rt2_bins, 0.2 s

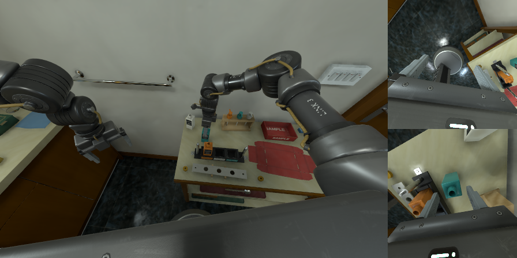R 586 -146 946, 0 0 -100, 93 -36 0, 66. L 400 261 1103, 0 0 -100, 47 -88 0, 110. Camera 124 -10 1539, 61 -8 -79, -13 -99 0

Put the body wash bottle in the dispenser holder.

0 128 128 108 128 128 128 102 128 128 128 128 128 128 0
